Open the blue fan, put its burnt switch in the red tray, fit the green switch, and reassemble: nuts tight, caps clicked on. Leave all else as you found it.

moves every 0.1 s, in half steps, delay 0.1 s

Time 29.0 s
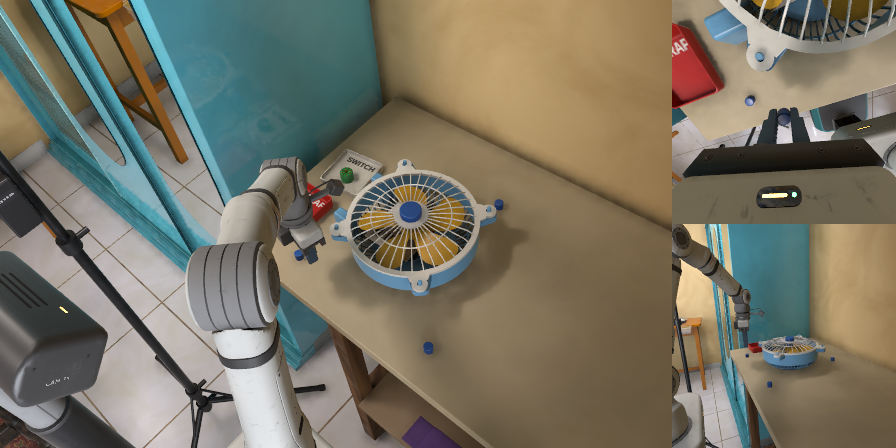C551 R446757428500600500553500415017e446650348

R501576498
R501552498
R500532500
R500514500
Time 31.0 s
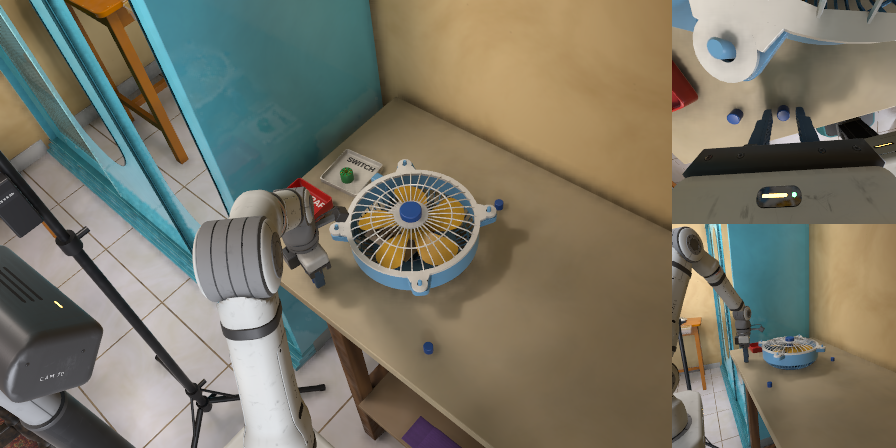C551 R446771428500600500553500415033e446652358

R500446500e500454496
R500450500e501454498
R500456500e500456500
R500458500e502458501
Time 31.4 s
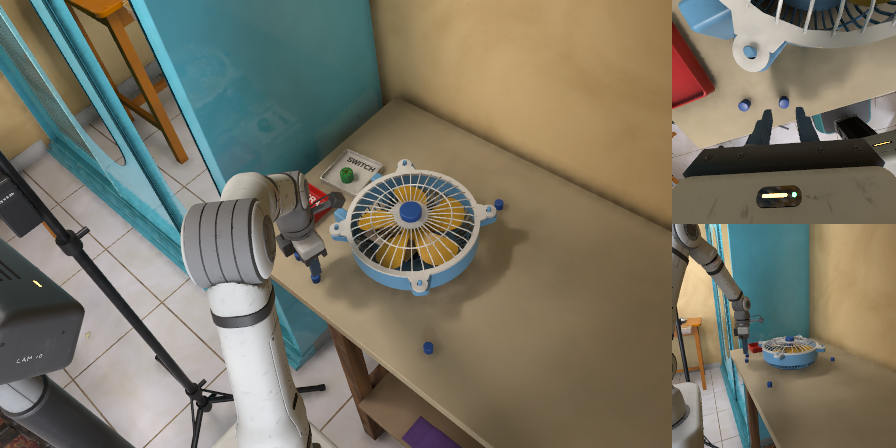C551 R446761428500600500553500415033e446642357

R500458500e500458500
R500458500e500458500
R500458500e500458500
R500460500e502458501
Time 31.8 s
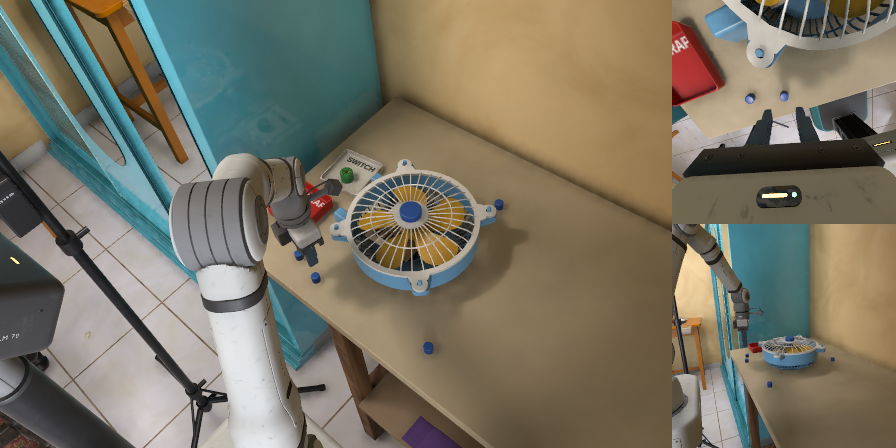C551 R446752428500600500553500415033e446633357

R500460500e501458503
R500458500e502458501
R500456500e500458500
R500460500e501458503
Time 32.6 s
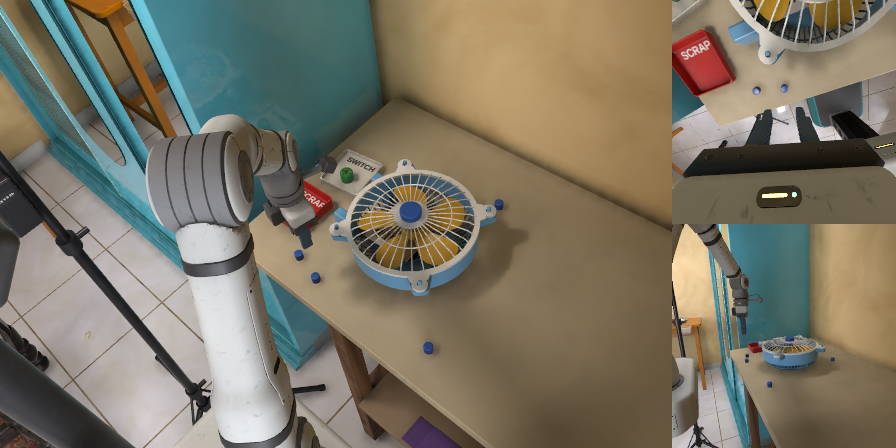C551 R446738428500600500553500415033e446617358

hold
hold
hold
R511498502500504500525
R525498506499508502500
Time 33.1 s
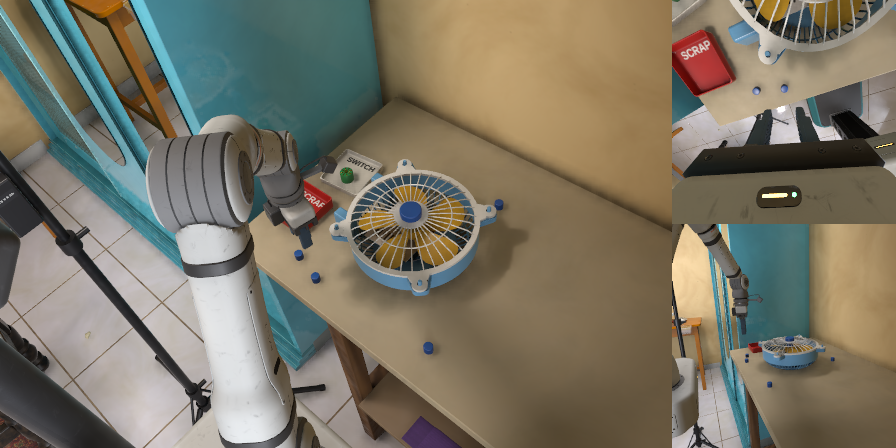C551 R446738428500600500553500415033e446617358

R547498515499514502500
R566496522500518500500
R585496526500524500500
R594494529500528500500
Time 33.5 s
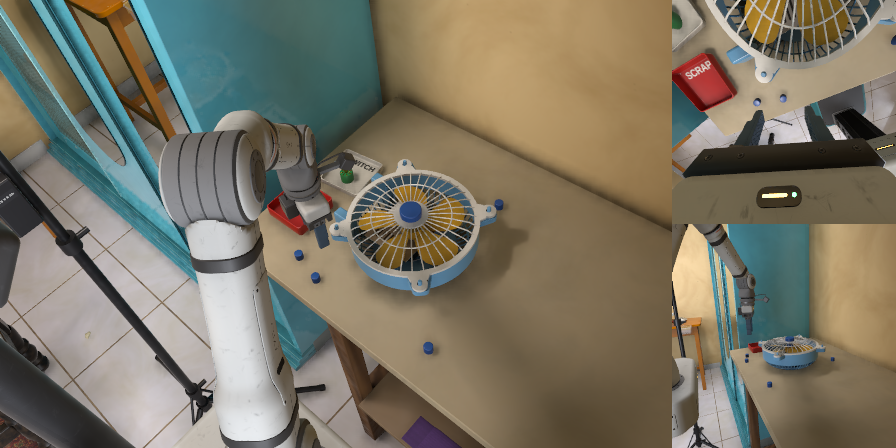C551 R455737431499600500545500411058e449618360

R598496532500528500500
R598494532501528498500
R599494530501528498500
R597494529500526500500
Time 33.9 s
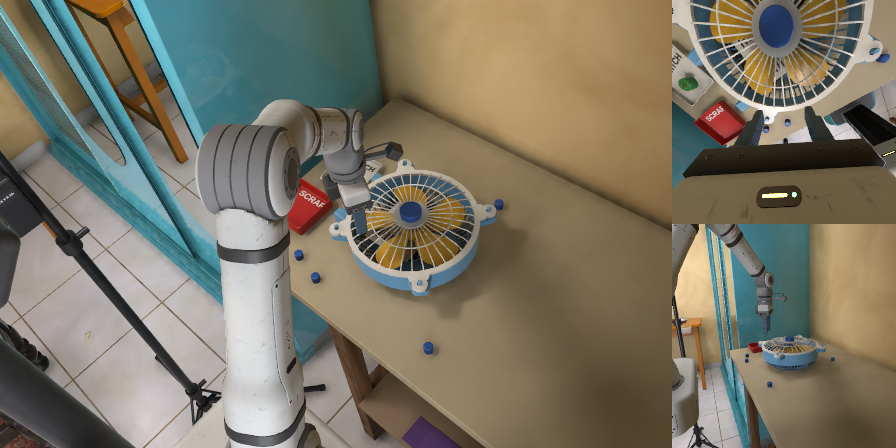C551 R475736437499600500526500403058e458621365

R588496528500524500500
R577496524499522497500
R555496517499516497500
R533498511501510498500
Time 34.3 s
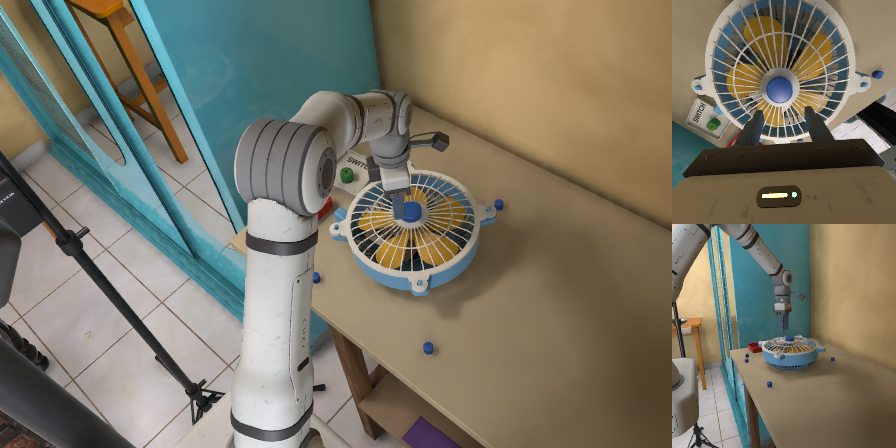C551 R494735442499600500508500400058e466626369

R516500505500506500500
hold
hold
hold
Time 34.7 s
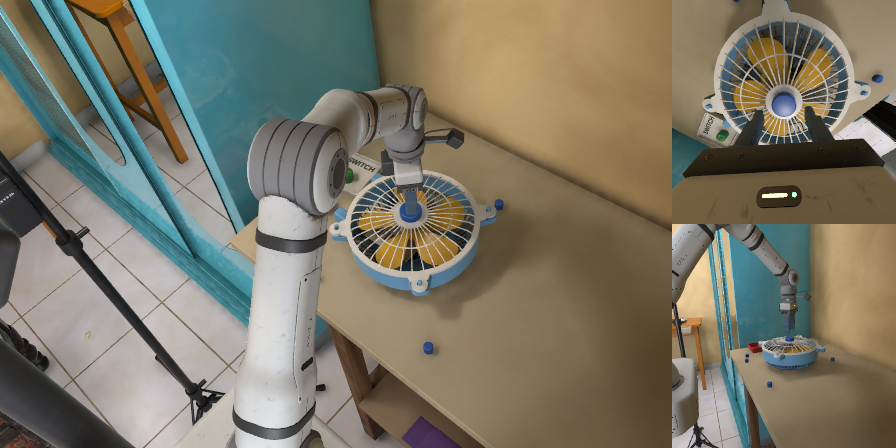C551 R498735443499600499503499400058e469627371

hold
R498510499
R498522499
R497538501
R497544501
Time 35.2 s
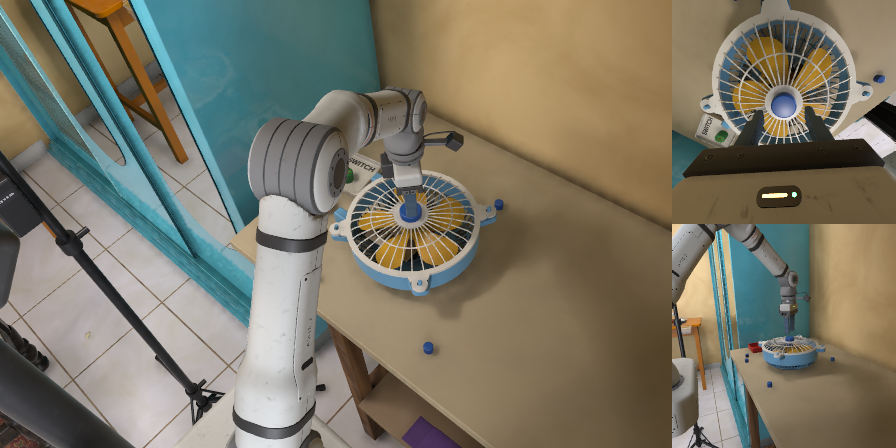C551 R498737443500600500503500400058e469628371

R498540499
R498528499503500499500
R498516499
hold
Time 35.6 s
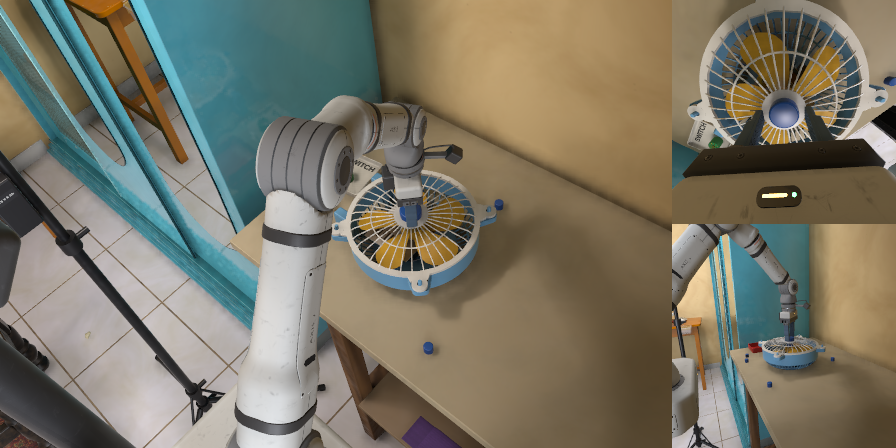C551 R498746443500600500503500400058e470631374

hold
R500498500500500500460
R500498500500500500460
R500500500500500500460
R500500500500500500460
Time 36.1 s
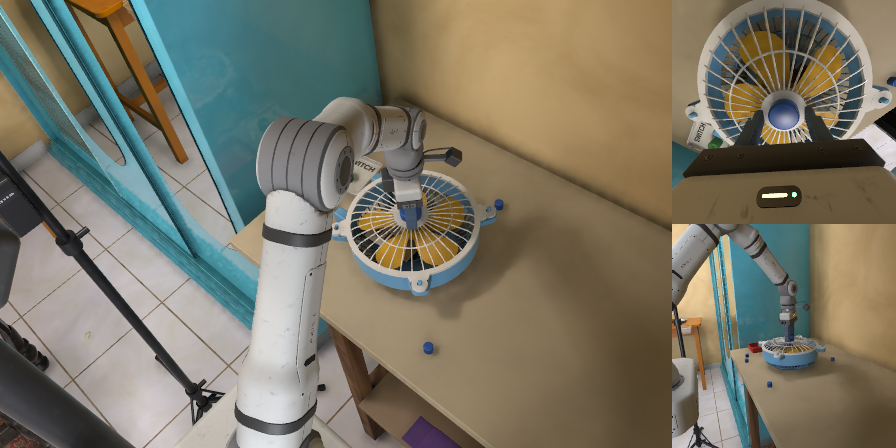C551 R498746443500600501503501400057e470631375

R501500498500500500460
R500498500500500500490
R500498500500500500490
R500498500500500500490
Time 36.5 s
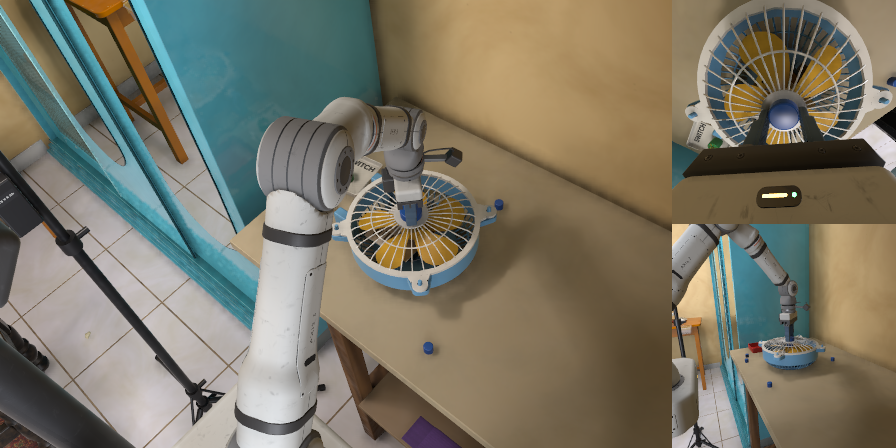C551 R498746443500600501503501400042e470631375

hold
R500486500
R500472500
R498464499
R499466497
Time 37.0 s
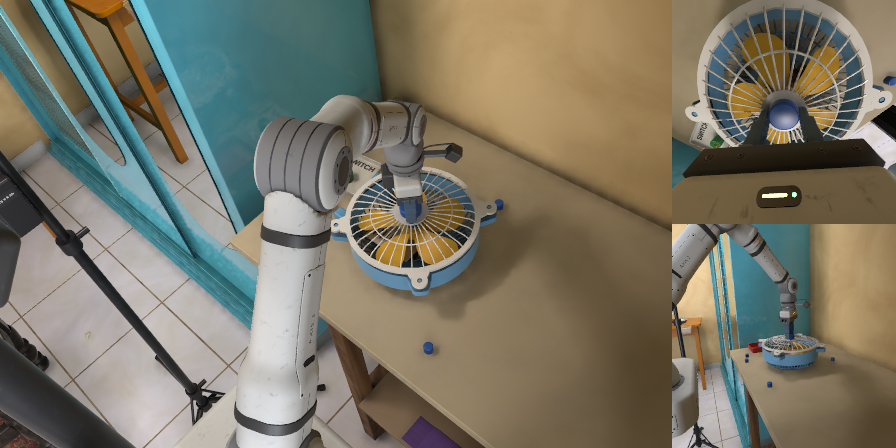C551 R498743443500600501503501400042e470630373

R500478500
hold
hold
hold
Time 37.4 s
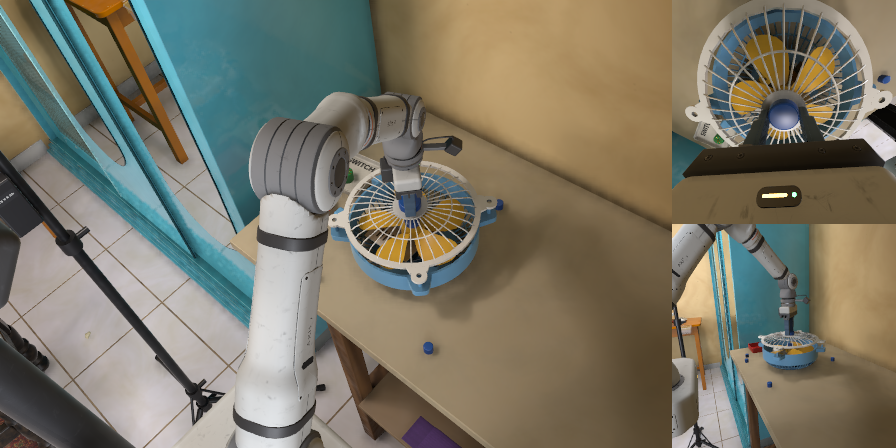C551 R498739443500600500503500400042e469628372

R503486499
R508472498
R530454493
R555446487
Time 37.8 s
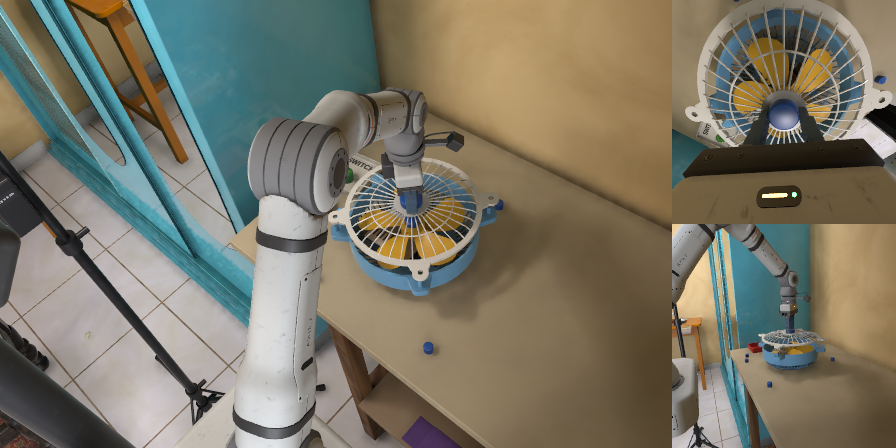C551 R499736443500600500503500400042e469627371

R582454480
R598470478
R605484477
R608492477
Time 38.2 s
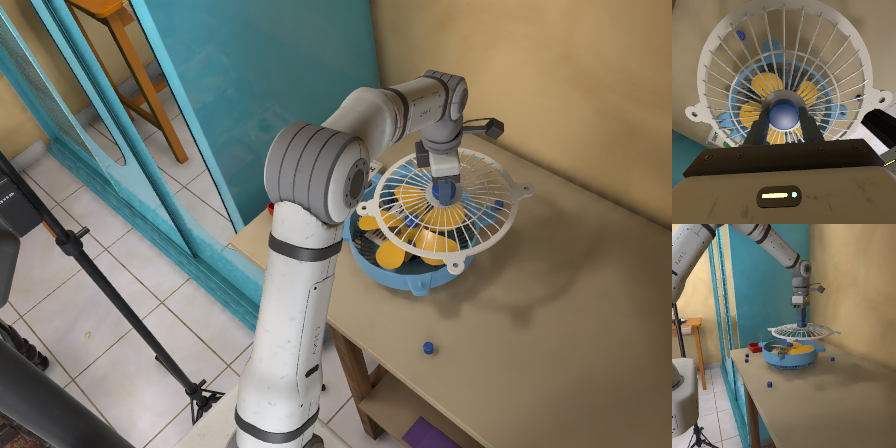C551 R517727439499600501503501400042e474626366

R609496475
R609498475
R606500476
R606502476
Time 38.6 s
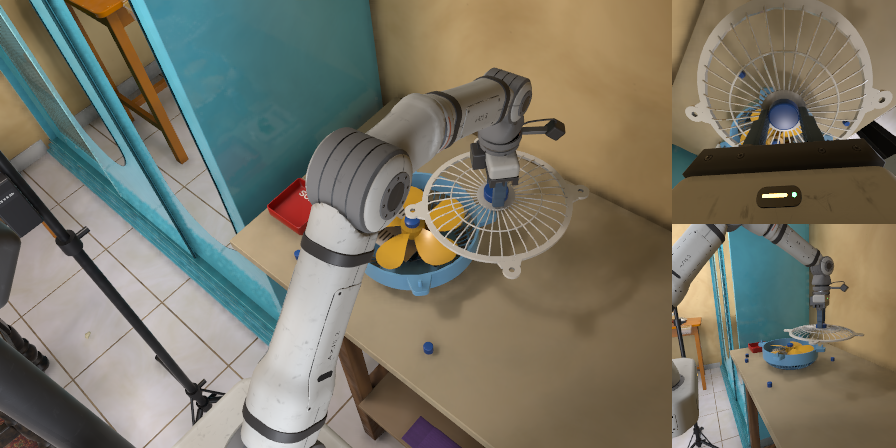C551 R539727434499600501503501400042e485631366

R606510476
R603524476
R594544480
R583562483
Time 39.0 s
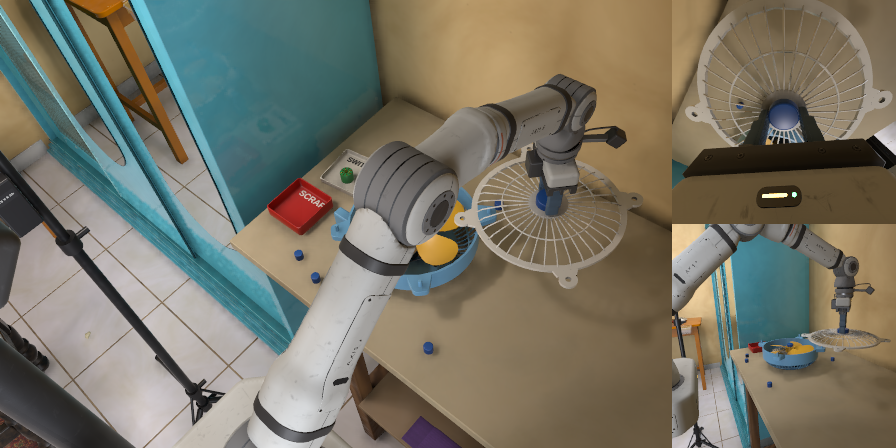C551 R561730428499600501503501400042e498639366

R567580487
R551594489
R535602493499498497500
R521602496
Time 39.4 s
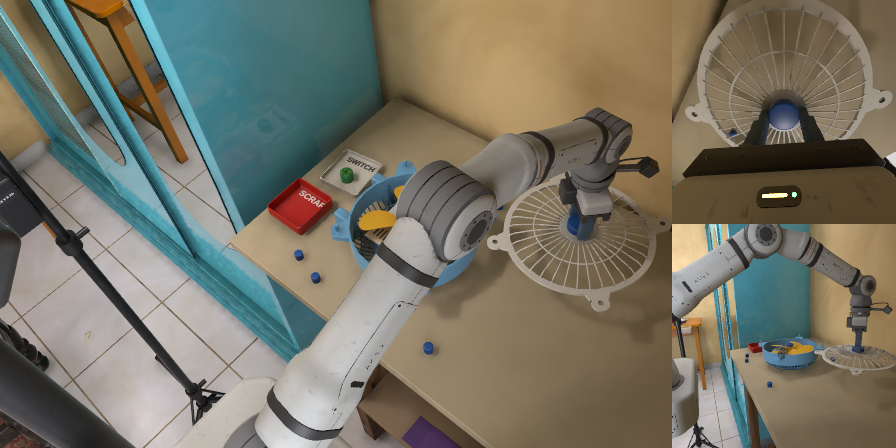C551 R575748425499600500503500400042e509651369

R510588499
R503570499
R501546498
R498528499
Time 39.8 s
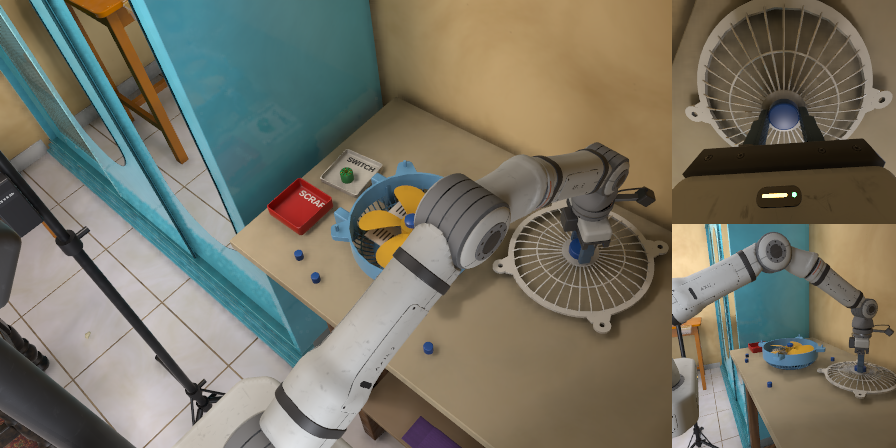C551 R577766425500600500504500400042e514662372

R498512499
hold
hold
R500502500500500500516
hold
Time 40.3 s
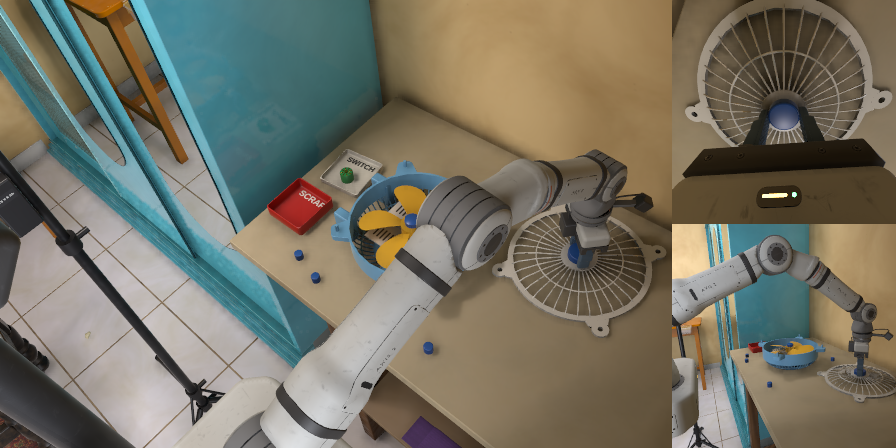C551 R576768425500600501504501400042e515663372

hold
hold
hold
hold
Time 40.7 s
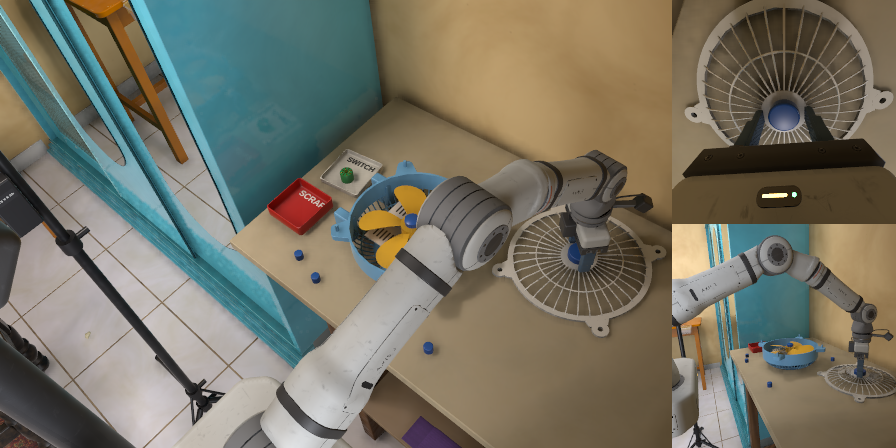C551 R577769425500600501504501400058e515664373

R500496500
R500486500
R498470499
R496444500500504500500
R485420502500508500484
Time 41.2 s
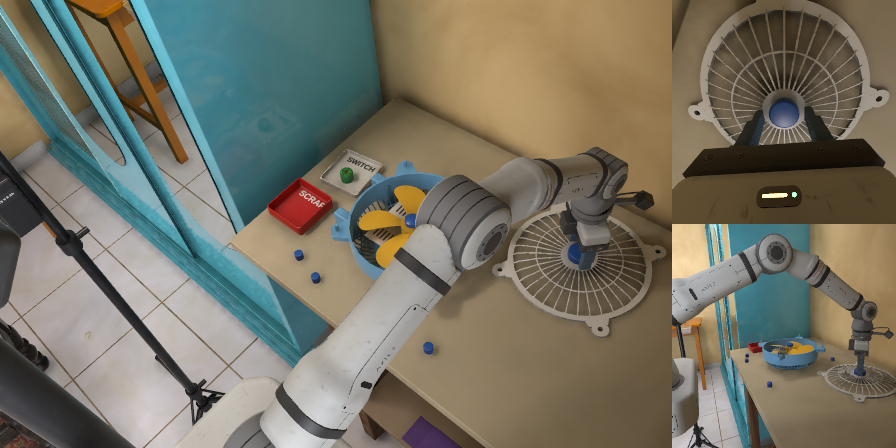C551 R577766425500600501504501400058e514662372

R460412508499516502500
R435420514499526502500
R414442518500536500500
R401460520500542500500
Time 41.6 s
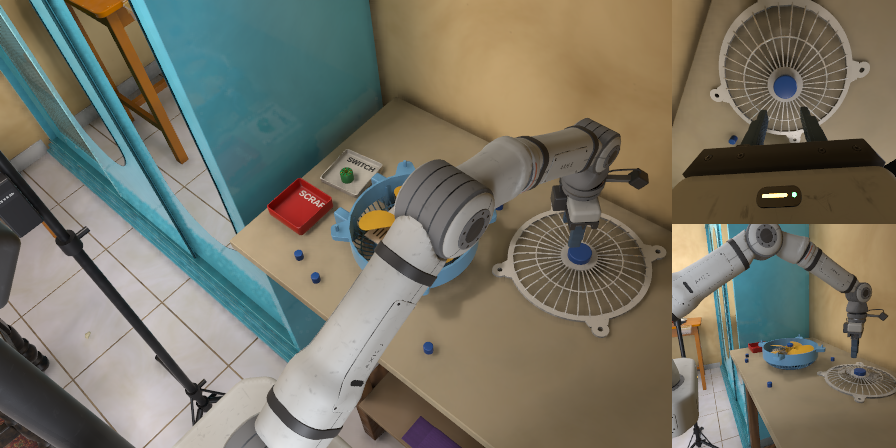C551 R569749427500600500492500400042e507650370

R395478523499546502500
R391490525499546502500
R391496525502546501500
R390498522502546501500
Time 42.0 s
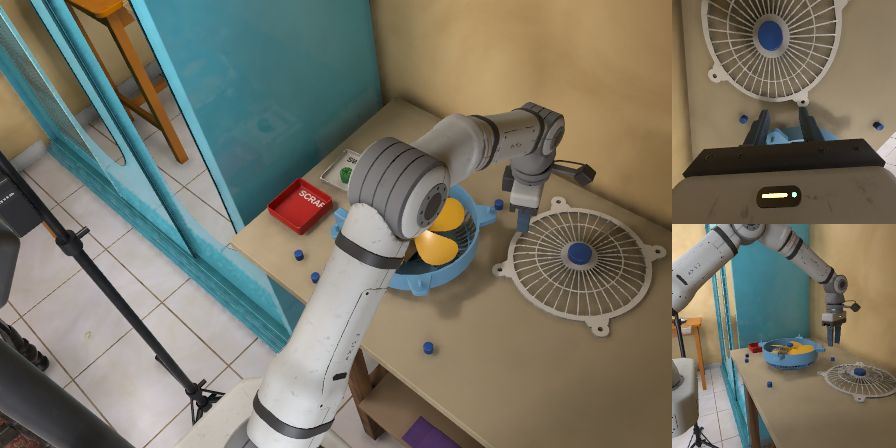C551 R548744432500600500461500408042e494639370

R390498522501548503500
R391500525499548502500
R391500525499548502500
R392498523499546502500
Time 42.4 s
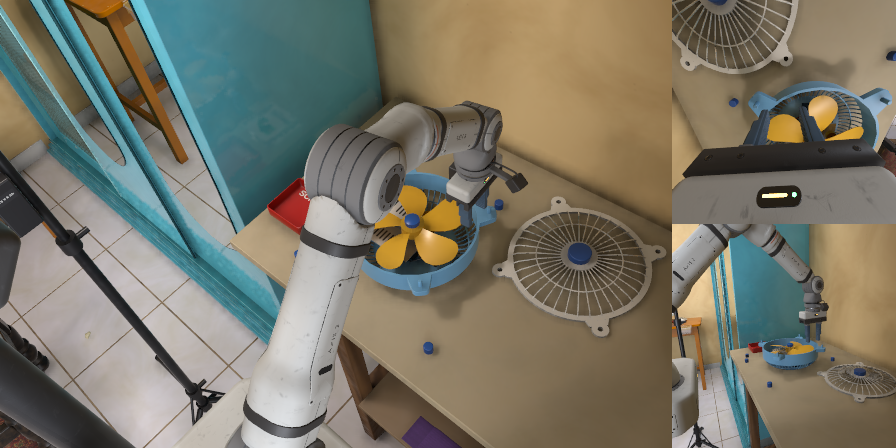C551 R525744437500600500432500427042e483633372

R399498520502544501500
R409500519502540501500
R432500515501528503500
R459500510499518502500
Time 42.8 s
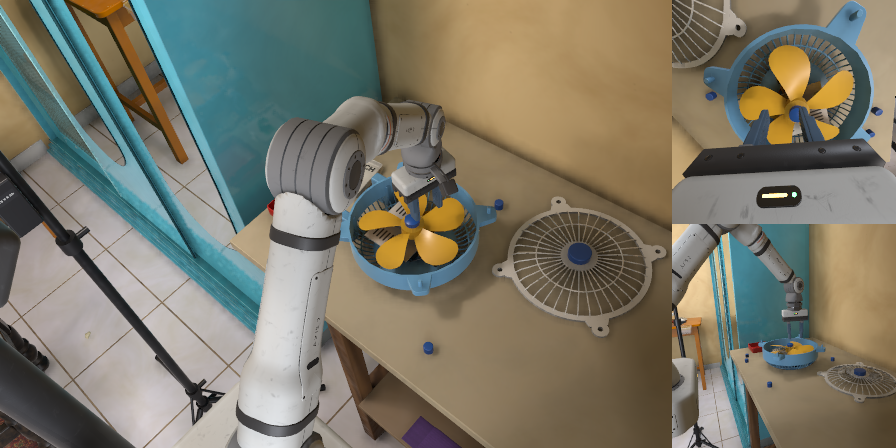C551 R503743442500600500412501452042e472630373

R484500504
hold
R498500499
hold
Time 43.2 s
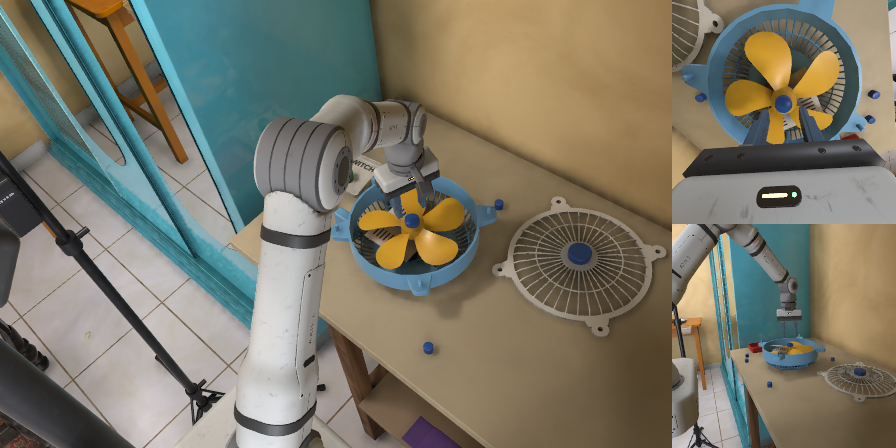C551 R498744443500600500409500459042e470630374

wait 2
R502508501
R502520501
R502534501
R500542500
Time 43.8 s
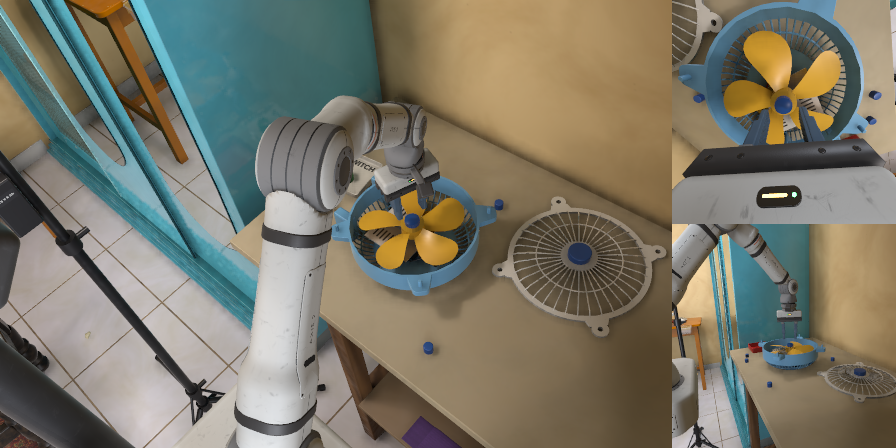C551 R498745443500600500409500459042e470631374

R500536500
R500526500
R500514500
hold
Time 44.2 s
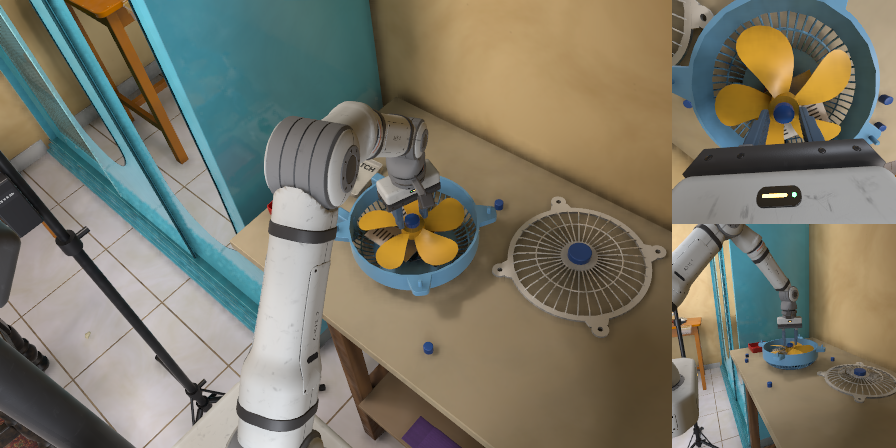C551 R498753444500600500409500459042e471634378

hold
R500498500501502498460
R500498500500502500460
R498498499500500500462
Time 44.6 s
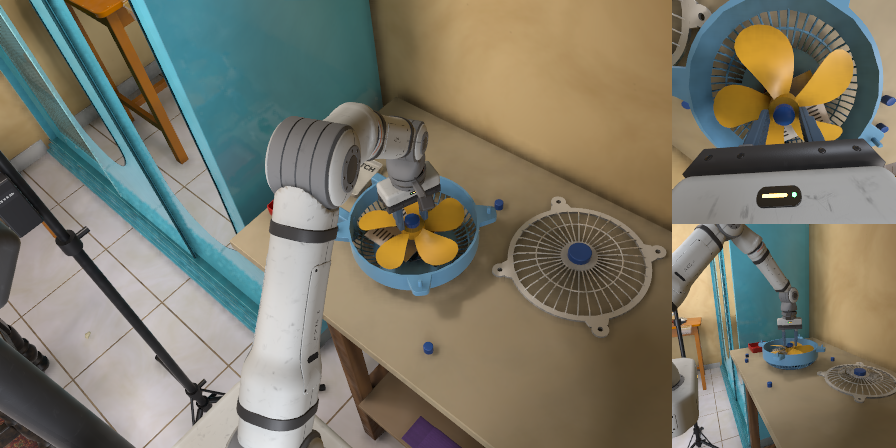C551 R498754444500600500409500459038e471634378

R501500498
hold
R501504498
R500508500500494500500
